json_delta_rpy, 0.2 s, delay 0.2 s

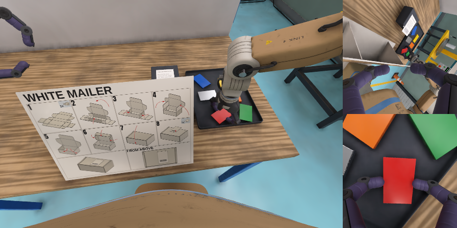R 422 -207 5, 10 -14 -98, -80 -60 1, 44, tips 0 -33 131, 0 28 129. L 367 296 330, 27 -67 -69, 62 -43 66, 32, tips 0 25 130, 0 -24 130. Base. Head 0 57. Camera 92 3 535, 54 0 -84, 0 -100 0

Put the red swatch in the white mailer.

{"right": {"position": {"x": 0.3, "y": -0.4, "z": 20.1}, "grip": 0.23}}
